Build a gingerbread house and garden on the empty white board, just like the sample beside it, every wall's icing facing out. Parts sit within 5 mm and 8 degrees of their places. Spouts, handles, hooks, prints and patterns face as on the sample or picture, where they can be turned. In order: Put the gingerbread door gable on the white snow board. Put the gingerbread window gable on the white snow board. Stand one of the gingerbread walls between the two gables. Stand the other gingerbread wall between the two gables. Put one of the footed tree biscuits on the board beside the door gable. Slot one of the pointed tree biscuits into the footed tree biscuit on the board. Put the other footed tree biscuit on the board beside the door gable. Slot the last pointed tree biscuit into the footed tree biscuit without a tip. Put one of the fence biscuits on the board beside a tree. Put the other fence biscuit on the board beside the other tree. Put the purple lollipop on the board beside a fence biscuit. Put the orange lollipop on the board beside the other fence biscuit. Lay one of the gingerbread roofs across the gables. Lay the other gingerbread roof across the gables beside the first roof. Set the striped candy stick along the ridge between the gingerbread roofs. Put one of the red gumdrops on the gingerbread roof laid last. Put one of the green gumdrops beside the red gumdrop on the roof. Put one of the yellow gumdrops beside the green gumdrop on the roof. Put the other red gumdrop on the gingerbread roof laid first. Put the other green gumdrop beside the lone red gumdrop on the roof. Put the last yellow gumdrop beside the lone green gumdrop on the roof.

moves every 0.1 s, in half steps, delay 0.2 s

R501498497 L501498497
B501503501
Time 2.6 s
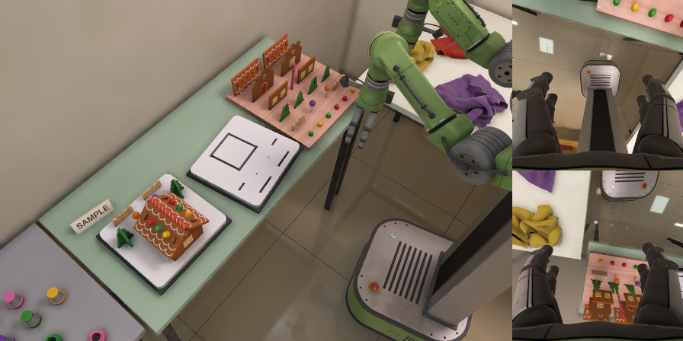C555 R613727510500600500453500411126t518426647i518574647m482574647r482426647e668691464 L576727445500600500547500589126t518574647i518426647m482426647r482574647e619681383

B505511502
R501500497 L501500497 B511523504
B516534506
B521544509
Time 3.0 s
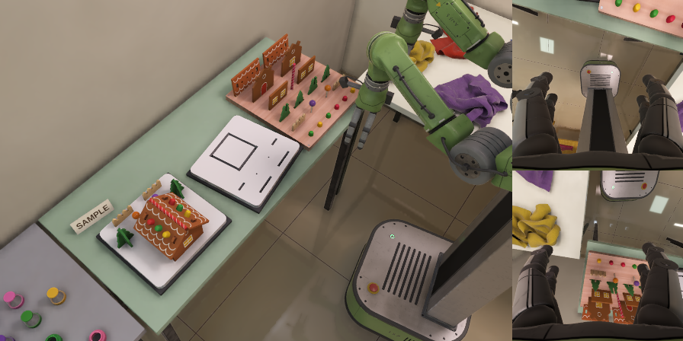C555 R611727509500600500454499411126t518426647i518574647m482574647r482426647e667691463 L575726443500600500546500589126t518574647i518426647m482426647r482574647e618681382

B524553510
B527559511
B528562511
B528562512
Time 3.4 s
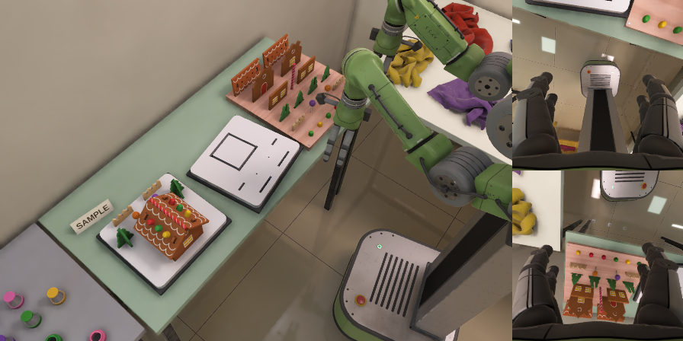C555 R591727494500600500456500410126t518426647i518574647m482574647r482426647e651691451 L556727428500600500544500590126t518574647i518426647m482426647r482574647e604681369

B527560511
B526557511
B524551510
B520543509
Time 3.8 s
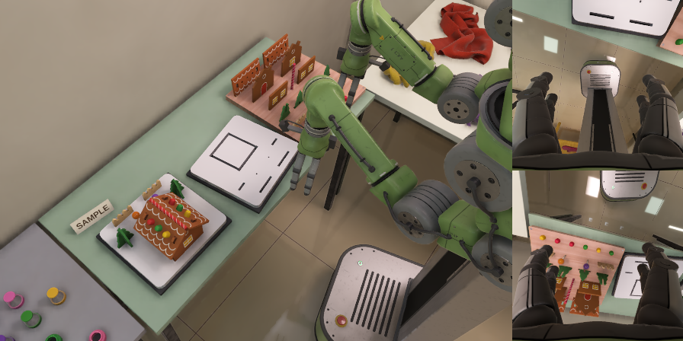C555 R567727474500600500459500409126t518426647i518574647m482574647r482426647e628691434 L534727407500600500541500591126t518574647i518426647m482426647r482574647e583681350

B515534506
B510523504
B505511502
hold
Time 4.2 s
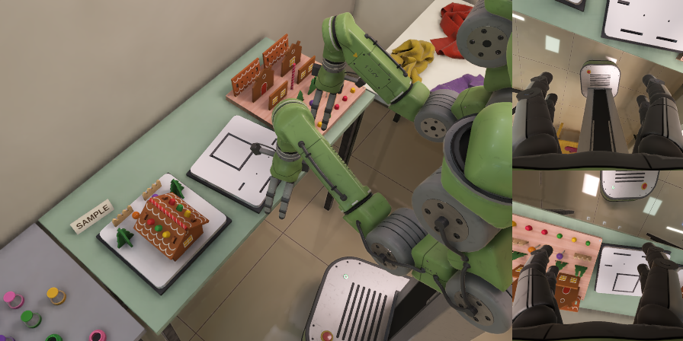C555 R550727460501600500461501408126t518426647i518574647m482574647r482426647e611691420 L519727392501600500539499592126t518574647i518426647m482426647r482574647e568681336

hold
hold
hold
hold
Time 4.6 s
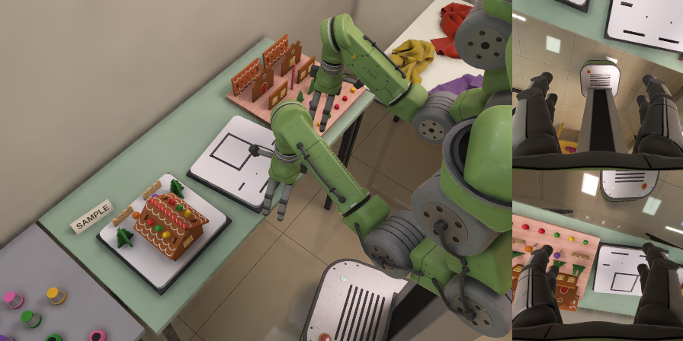C555 R550727460500600500461500408126t518426647i518574647m482574647r482426647e609691418 L519726392500600500539500592126t518574647i518426647m482426647r482574647e566681333

hold
hold
hold
hold
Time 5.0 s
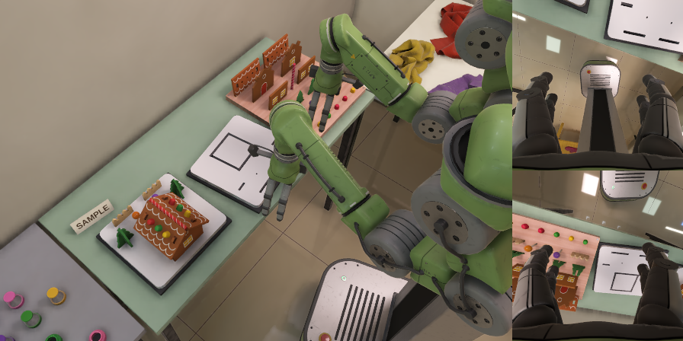C555 R549727459500600500461500408126t518426647i518574647m482574647r482426647e609691418 L518727391500600500539500592126t518574647i518426647m482426647r482574647e566681334

hold
R490500508t500504500i500496500m500496500r500504500 L490500491500496500500
R474502516500502500500t500510500i500490500m500490500r500510500e473496519 L472500476500490500500
R455500529500510500500t500512500i500488500m500488500r500512500e459486528 L448500457500480500500e496500500
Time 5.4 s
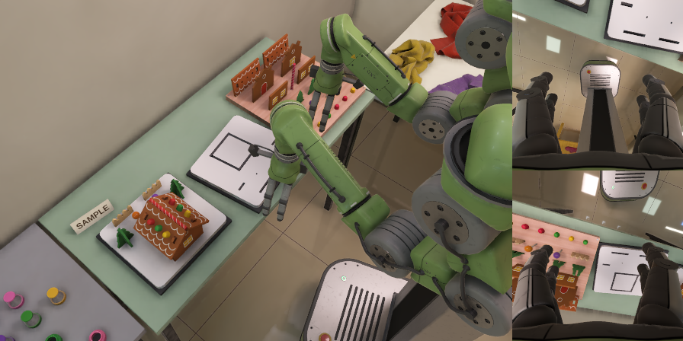C555 R550727460500600500461500408126t518426647i518574647m482574647r482426647e609691418 L518727391500600500539500592126t518574647i518426647m482426647r482574647e566681333

R444496544500522500500t500510500i500489500m500489500r500511500 L429500441500472500500
R440490558501538502500t500507500i500489500m500489500r500511500 L411500426500464500500
R442484568503552501500t500506500i500489500m500489500r500511500 L399496416500460500500
R450476572503562501500t500505500i500489500m500489500r500511500 L398490410499458503500
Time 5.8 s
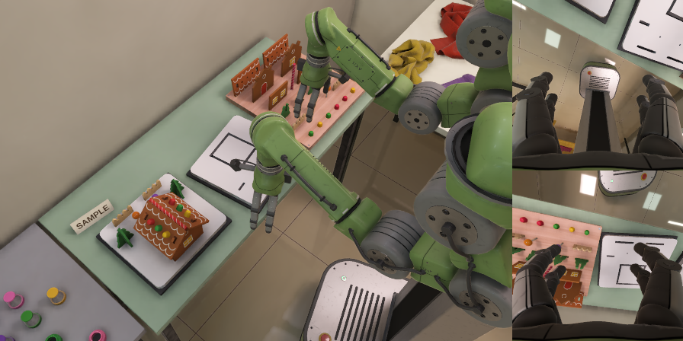C555 R542727465501600499455500411107t518438647i518562647m482562647r482438647e601689424 L509727384501600500527500596126t518574647i518426647m482426647r482574647e564681333

R455470574501570502500t500506500i500489500m500489500r500511500 L406482407499458503500
R459468575501572502500t500507500i500489500m500489500r500511500 L419468402499460503500
R458466577503574501500t500508500i500489500m500489500r500511500 L430456396498464501500
R457466575502574499500t500508500i500489500m500489500r500511500 L445448392498466501500e462478484
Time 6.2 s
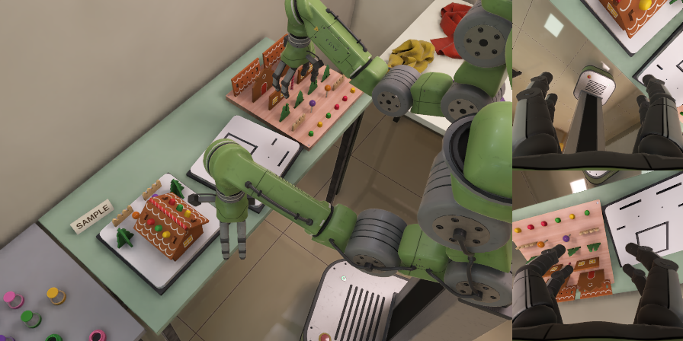C555 R529722482500600499418500442085t518446647i518547647m482547647r482453647e587687435 L486725364501600501494499600126t518574647i518426647m482426647r482574647e556680333

R456466578501574502500t500509500i500488500m500488500r500512500 L455444391498466501500
R457468575501572502500t500509500i500488500m500488500r500512500 L469448398498468501500
R460468572503572501500t500509500i500487500m500487500r500513500 L479452410498472501500
R465472566503574501500t500511500i500494500m500494500r500506500 L488468434498480501500
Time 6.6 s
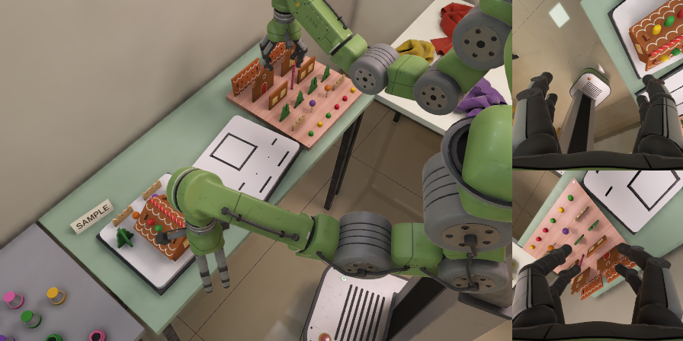C555 R520716498500600499400500491062t518457647i518534647m482534647r482466647e575682449 L475714342500600501470499595126t518574647i518426647m482426647r482574647e548675330

R465474562503572501500t500512500i500494500m500494500r500506500e468426541 L495478457498488501500e486496490
R471478553501566502500t500513500 L499490479
R474486544501556504500t500502499i500493498m500493498r500507498 L501496491500498500500
R484498532503540501500t500506498i500488497m500488497r500512497
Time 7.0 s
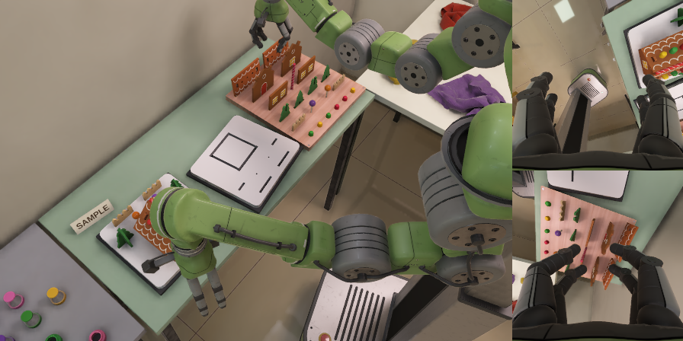C555 R512711512501600499409502541040t518470647i518525647m482525647r482475647e565673460 L472708330500600500458500591126t518574647i518426647m482426647r482574647e546671326

R490502519503524501500t500503499i500498499m500498499r500502499
R496506506501512502500t500504500i500504501m500504501r500496501
R500506500t500501501
hold
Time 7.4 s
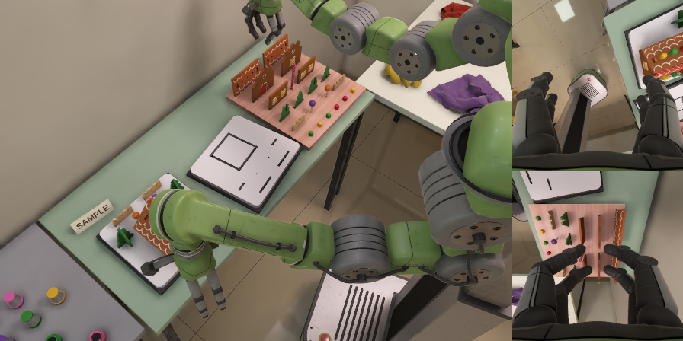C555 R508711518501600499423501563025t518476646i518518645m482518645r482482645e562665466 L472708330500600500458500591126t518574647i518426647m482426647r482574647e545671326

hold
hold
hold
hold
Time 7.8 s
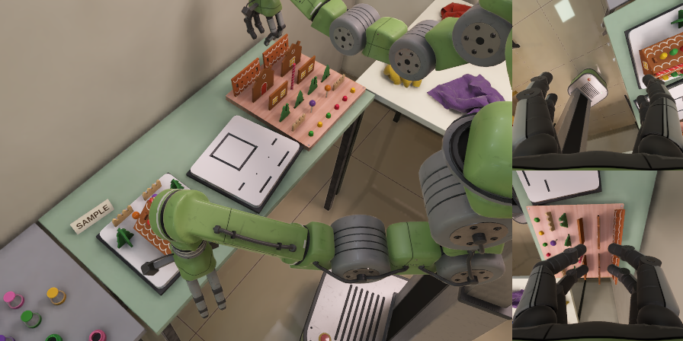C555 R508711519500600499423500564031t518477647i518523647m482523647r482477647e562666466 L472708330500600500458500591126t518574647i518426647m482426647r482574647e545671326

hold
R503496497 L503498497
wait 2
R503498497
hold
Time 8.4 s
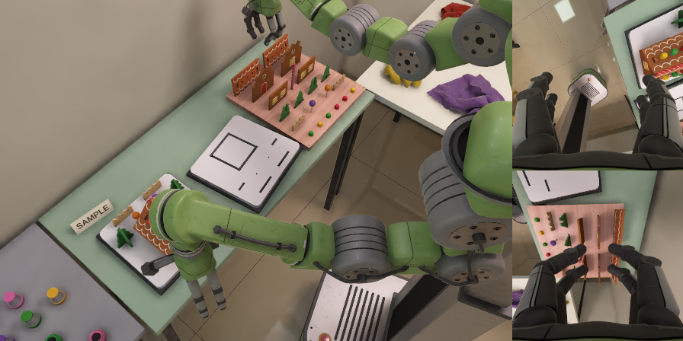C555 R508711518500600499423500564031t518477647i518524647m482523647r482477647e562666466 L472708330500600500458500591126t518574647i518426647m482426647r482574647e545671326

Re497502499 Le496502500
R501506497e498508501 L502506499e498508501
R501518497e498520501 L502518499e496520500
R503532497e499530498 L504534499e498534501
R504542499e499536498 L501544497e498542501
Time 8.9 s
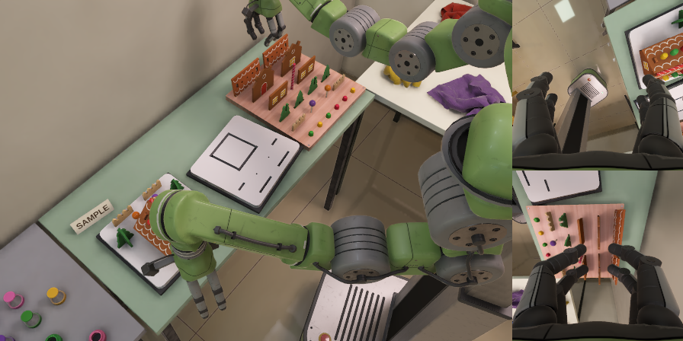C555 R508712518500600499423500564031t518477647i518524647m482524647r482477647e562667465 L472709330500600500458500591126t518574647i518426647m482426647r482574647e545671326

R502542499e500538500 L501544497e498540501
R502538499e498538501 L501540497e498540501
R501536497e497538499 L504538499e498540501
R503536497e497538499 L504536499e498540501
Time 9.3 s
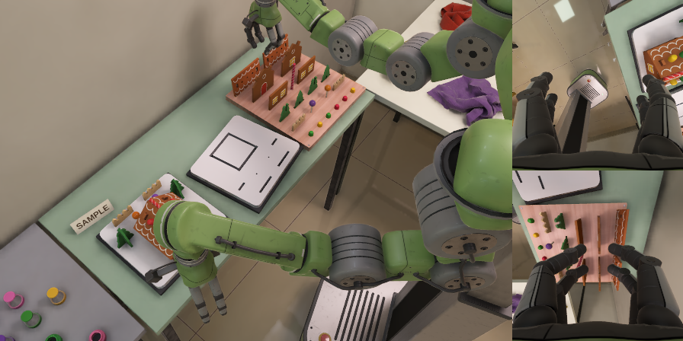C555 R508721518500600499423500564031t518477647i518524647m482524647r482477647e562674465 L472718330500600500458500591126t518574647i518426647m482426647r482574647e545679326

R503538497e497538499 L502538499e496540501
R504536499e498536501 L502536499e496538501
R501536497e498536501 L502538499e496538501
R501536497e498538501 L501538497e498538501
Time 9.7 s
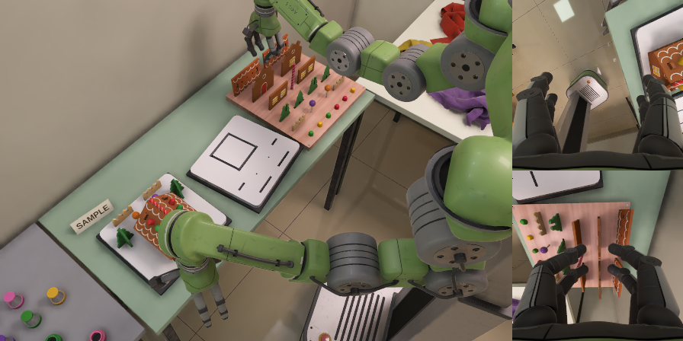C555 R508729518500600499423500564031t518477647i518524647m482524647r482477647e562682465 L472726330500600500458500591126t518574647i518426647m482426647r482574647e545687326

R501536497e498538501 L501538497e498538501
R502534499e498536501 L501536497e498538501
R502534499e498536501 L502536499e498540501
R504534499e498536501 L502534499e496538501
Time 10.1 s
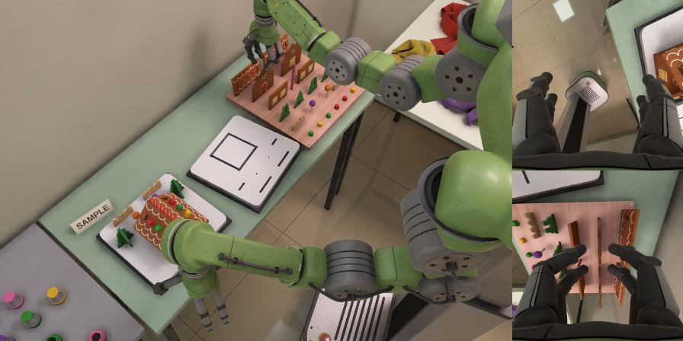C555 R508737518500600499423500564031t518477647i518524647m482524647r482477647e562690465 L472734330500600500458500591126t518574647i518426647m482426647r482574647e545695326

R503524497e498532501 L502524499e496530500
R501510497e496518501 Le496516500
Re496504501 L503502497
hold
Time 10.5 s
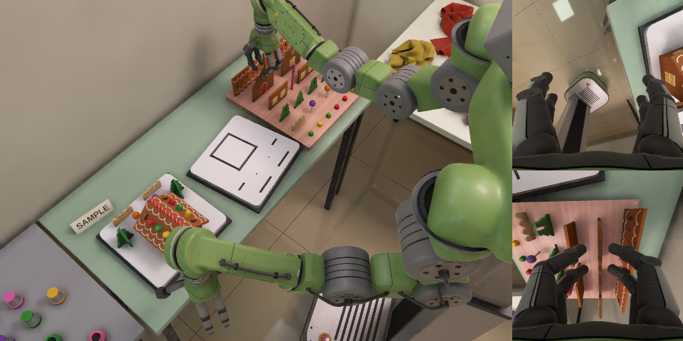C555 R508743518500600499423500564031t518477647i518524647m482524647r482477647e562698465 L472740330500600500458500591126t518574647i518426647m482426647r482574647e545702326

hold
L502500499
R502502499t500503500i500497500m500497500r500503500
R499520498t500505500i500495500m500495500r500505500
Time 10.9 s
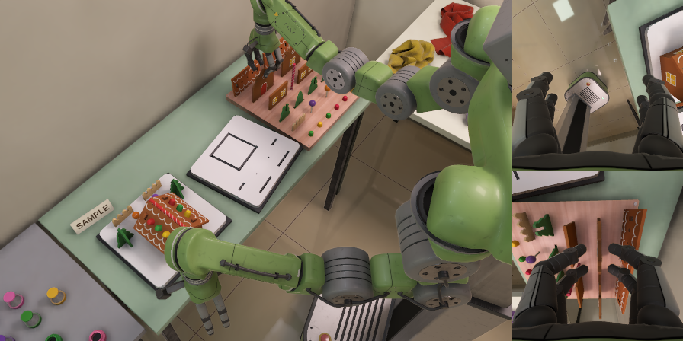C555 R508743518500600499423500564031t518477647i518524647m482524647r482477647e562698466 L472740329500600500458500591126t518574647i518426647m482426647r482574647e545703326

R499542496502502499500t500505500
R499558496t500505500i500495500m500495500r500505500
R499560498t500505500i500495500m500495500r500505500
R499548498t500505500i500495500m500495500r500505500
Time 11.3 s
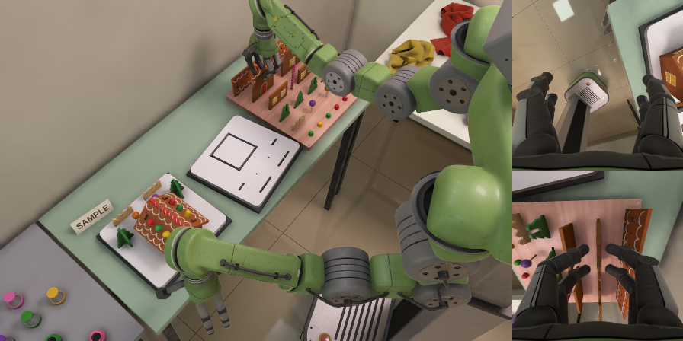C555 R508747518500600500423500564023t518481647i518520647m482520647r482480647e562700465 L472740330500600500458500591126t518574647i518426647m482426647r482574647e545703326

R499534498t500505500i500495500m500495500r500505500
R501516497t500505500i500495500m500495500r500505500
Rt500505500i500495500m500495500r500505500
Rt500505500i500495500m500495500r500505500
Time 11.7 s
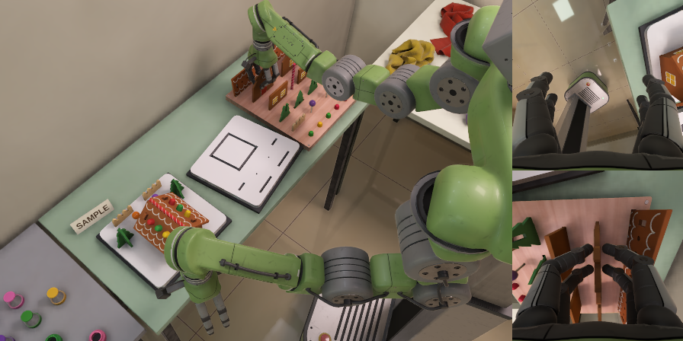C555 R507758518501600500423500564011t518487647i518514647m482514647r482486647e562704464 L472740330500600500458500591126t518574647i518426647m482426647r482574647e545703326

R502498499t500505500i500495500m500495500r500505500
Rt500500499i500499500m500499500r500506500
Rt500504498i500493497m500493497r500506497
Rt500510494i500484492m500484492r500514492
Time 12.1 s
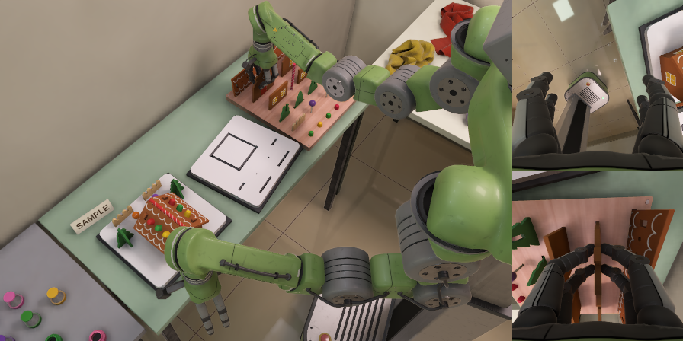C555 R507759518500600500423500564004t518491647i518511648m482511648r482490647e562704464 L472740330500600500458500591126t518574647i518426647m482426647r482574647e545703326

Rt500517492i500477488m500476487r500521488
Ri500477488m500476487r500522488
R501494497m500477488
R503488497
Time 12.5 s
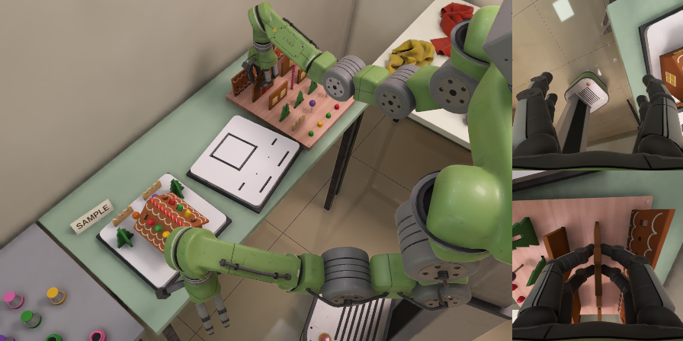C555 R507759518500600500423500564002t518492646i518509646m482509646r482492646e562704464 L472740330500600500458500591126t518574647i518426647m482426647r482574647e545703326

R501482497
R502476499
R502470499
R500466496
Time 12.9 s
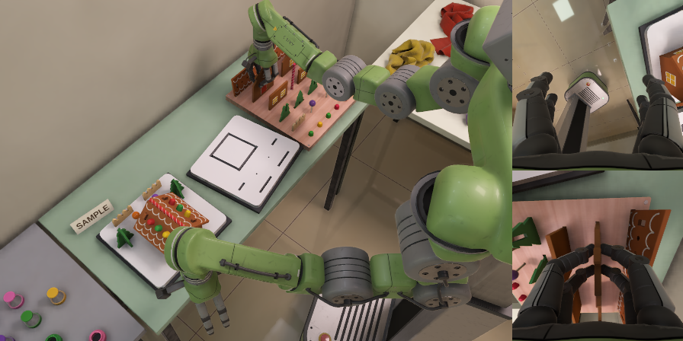C555 R507757518500600500423500564001t518492646i518509646m482509646r482492646e562704464 L472740330500600500458500591126t518574647i518426647m482426647r482574647e545703326

R494468485499498498500
R484472469499496496500
R475480443498494494500
R467484416499494492500
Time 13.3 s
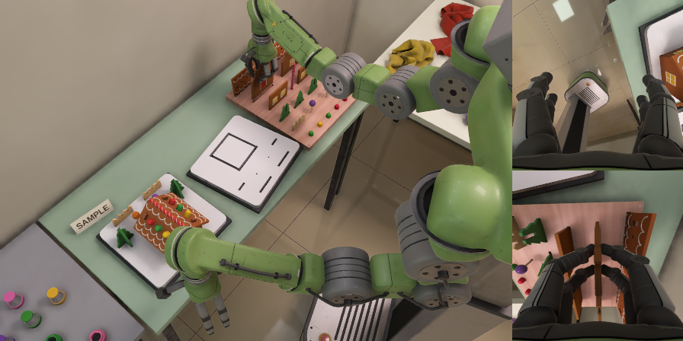C555 R506751517501600500423501564001t518492646i518509646m482509646r482492646e561702464 L472740330500600500458500591126t518574647i518426647m482426647r482574647e545703326

R466490389498494490500
R469494371497494491500
R476496360497494492500
R482496358497494492500
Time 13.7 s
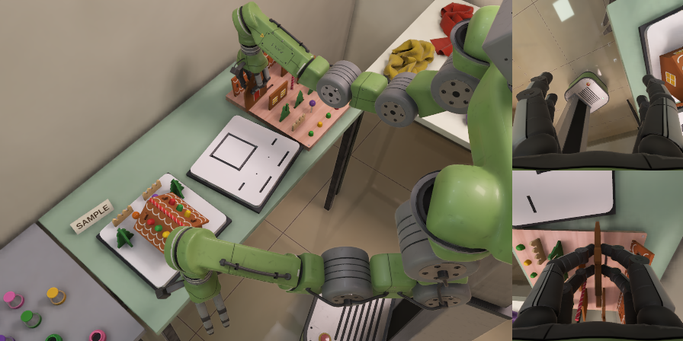C555 R499748499506600499420506560001t518492646i518509646m482509646r482492646e557702457 L472740330500600500458500591126t518574647i518426647m482426647r482574647e545703326

R484498357497494492500
R485498361495492491500
R485502373495492491500
R488504392495494491500
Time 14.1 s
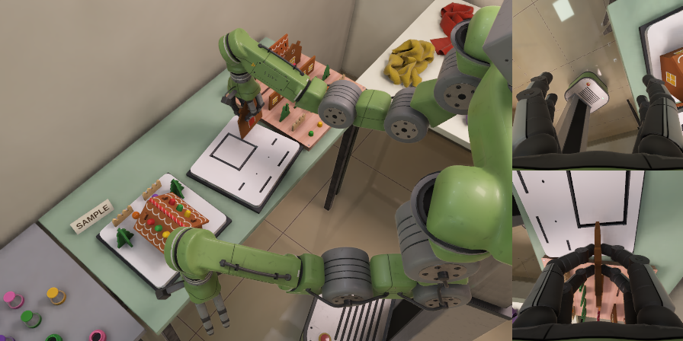C555 R495748470511599498418510557001t518492646i518509646m482509646r482492646e557705442 L472740329500600500458500591126t518574647i518426647m482426647r482574647e545703326

R492510420495496493500
R496512448
R500512477499498498500
R502508493
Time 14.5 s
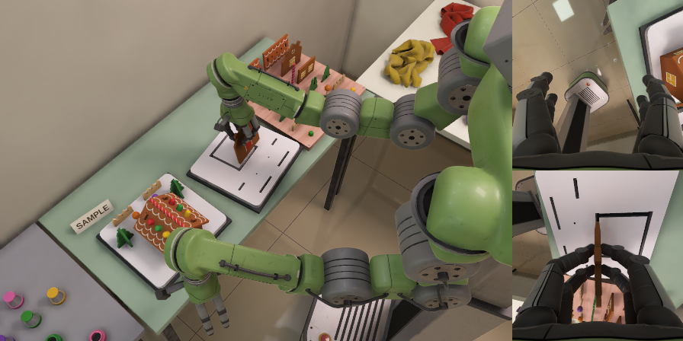C555 R493749451516599497417516553001t518492646i518509646m482509646r482492646e555703432 L472740329500600500458500591126t518574647i518426647m482426647r482574647e545703326

hold
R504500500498500501500
hold
hold
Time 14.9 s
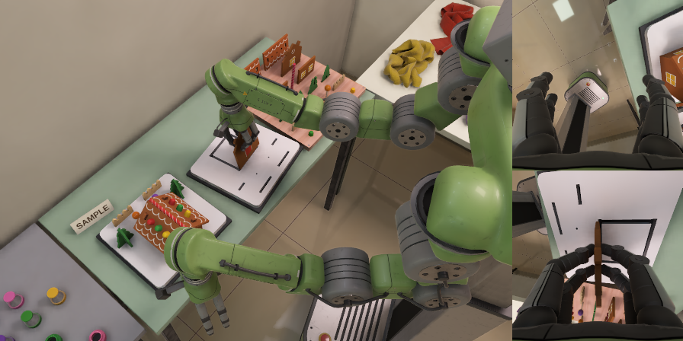C555 R492751448517598497416517552001t518492646i518509646m482509646r482492646e555704431 L472740329500600500458500591126t518574647i518426647m482426647r482574647e545703326

hold
R503498501
R503498503
hold
R503498503
R503498501
